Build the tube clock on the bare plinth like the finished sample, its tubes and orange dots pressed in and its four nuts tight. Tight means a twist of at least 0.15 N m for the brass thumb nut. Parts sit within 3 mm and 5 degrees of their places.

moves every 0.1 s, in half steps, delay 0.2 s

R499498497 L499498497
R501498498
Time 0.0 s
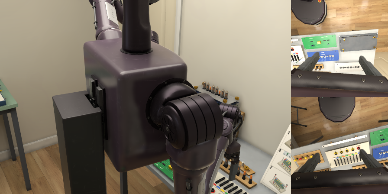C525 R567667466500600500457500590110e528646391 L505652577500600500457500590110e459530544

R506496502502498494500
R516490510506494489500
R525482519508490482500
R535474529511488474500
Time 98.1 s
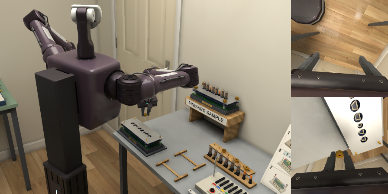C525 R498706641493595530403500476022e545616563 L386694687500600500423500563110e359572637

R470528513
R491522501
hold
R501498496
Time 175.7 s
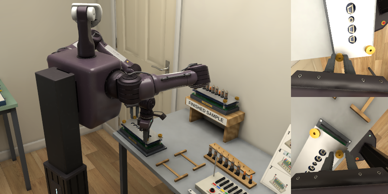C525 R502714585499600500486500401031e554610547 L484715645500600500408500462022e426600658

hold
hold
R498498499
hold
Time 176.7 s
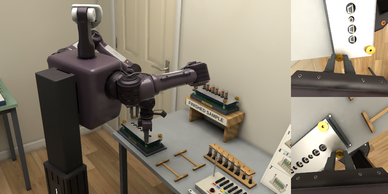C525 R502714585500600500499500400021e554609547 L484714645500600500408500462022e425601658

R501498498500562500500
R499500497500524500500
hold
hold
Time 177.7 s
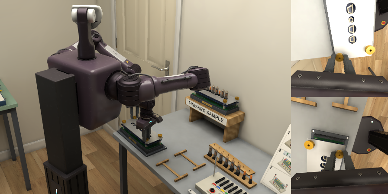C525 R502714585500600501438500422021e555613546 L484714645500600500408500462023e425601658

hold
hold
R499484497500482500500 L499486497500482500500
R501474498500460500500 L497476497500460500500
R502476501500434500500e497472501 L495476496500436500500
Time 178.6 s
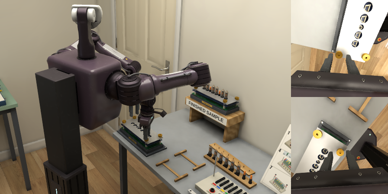C525 R503710585500600500480500402035e555607545 L484710645500600499435500424036e422602659

R513492504500404500500e496476499 L491492490500404500500
R511494504500404500500e495474503 L489494488500404500500
R511494504500404500500e496478501 L489494490500404500500
R513494506500404500500e496480501 L489494488500404500500
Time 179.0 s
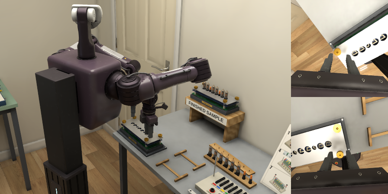C525 R505708587500600500551500414035e554602545 L482709643500600500503500400036e418607661

R515496507501404498500e495480503 L489494490500404500500
R515496505501404498500e496478501 L489496488500402500500
R515496505500404500500e503498492 L489496488502402501500e500498500
R515496507500404500500e505504491 L489496488502404501500e500492500
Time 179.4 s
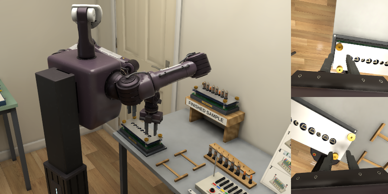C525 R508707588500600500596500471035e553597545 L480707641500600499569500428036e415611662

R515498505500404500500e502500494 L489496488500404500500e497500501
R517498506500404500500e504506493 L487498487500402500500e496496499
R516498508500404500500 L487498487500404500500e495498503
R517498506500404500500 L487498487500404500500e496504501
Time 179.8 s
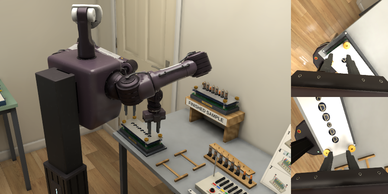C525 R512707590500600500590500543035e553596544 L478707639500600500600500494036e414611662

R516498508500404500500 L485498487500404500500e498498499
R516498508500402500500e501502498 L485498487500404500500e499500504
R516496508500402500500e504504499 L487496487500404500500e497496497
R515500505500404500500e497492503 L487500487500402500500e501494503
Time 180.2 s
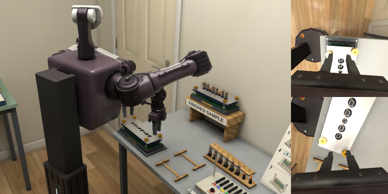C525 R516707592500600500538500592035e553594543 L475707636500600500578500563036e413610663

R515498505500410500500 L487498487500402500500e496506501
R509498503500444500500 L485498487500404500500e496510501
R502498501 L485498487500404500500e497494501
L486498485500404500500e497494501
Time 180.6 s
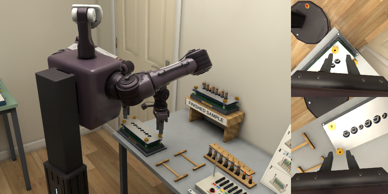C525 R520707593500600500468500595035e553593543 L473707633500600500514500599036e411610663

L490498486500410500500e495506503
L492500491500444500500
L497500497500480500500
hold
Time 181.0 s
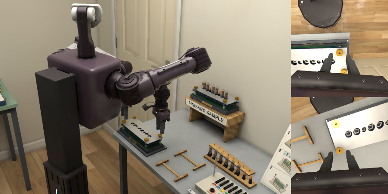C525 R520706594499600500460500592035e552592544 L470706631500600500446500584036e410610663

hold
R496512499 L496512499
R496526499 L496526499
R498530499501500498500 L496532499
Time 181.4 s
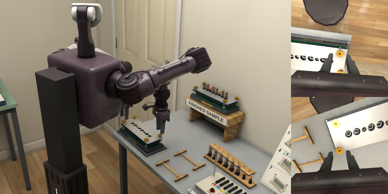C525 R520706594500600500460500592035e552592544 L470707630500600500439500579036e410611663

R498526499 L498528499
R498514499 L498516499
R499504497 L499506497
R499500497
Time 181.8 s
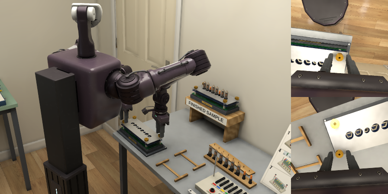C525 R520713594500600500460500592035e552596547 L470713631500600500439500579036e411614663

hold
R498498499500500500475 L498498499500500500475
hold
hold
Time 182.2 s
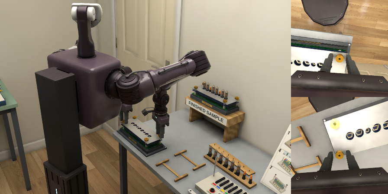C525 R520713594500600500460500592035e552596547 L470714630500600500439500579036e411615663

hold
hold
hold
hold
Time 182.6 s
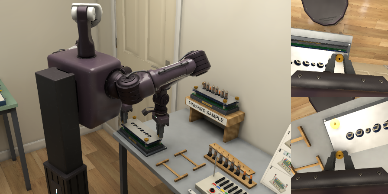C525 R520713594500600500460500592021e552596547 L470714631500600500439500579020e411615663

hold
R498500499502544501500 L499500497500544500500
R498500499502590501500e515540482 L499500497500590500500e513480500
R498500499500606500500 L499500497500604500500
R498498499502608501500 L499500497500604500500
R499498497502606501500 L499498497500604500500e514480496
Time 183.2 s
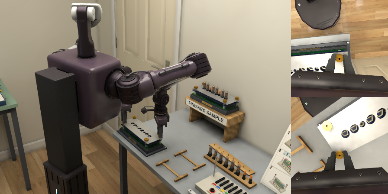C525 R520713594500600500492500600020e554600545 L470714631500600500468500595020e412613663

R497498497500606500500 L499498497500604500500
R497498497500606500500 L499498496500606500500e515476494
R497498497500606500500 L497498495500606500500
R497498497500606500500 L497498495498604499500
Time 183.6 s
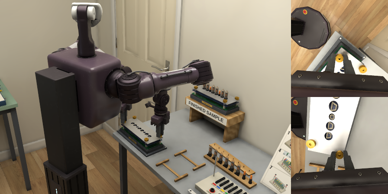C525 R520713594500600500568500574020e556606542 L470714631500600500545500589020e414608662

R497498497500608500500 L497498495500604500500e515476494
R495498496500608500500e500512500 L497498495500604500500
R495498496500606500500 L497498495499606502500e507494498
R495498496500606500500e503512499 L496498494500606500500
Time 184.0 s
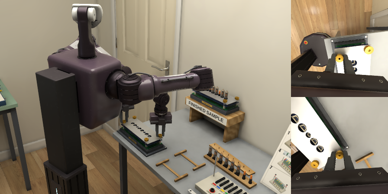C525 R520713594500600500600500501020e557611540 L470714631500600500596500529020e416603661

R495498496500606500500 L496498494497604501500e502502501
R495498496500606500500 L496498494499604502500e502506501
R495498496500606500500 L496498494500604500500
R495498496500606500500 L494498494499606502500e499504502
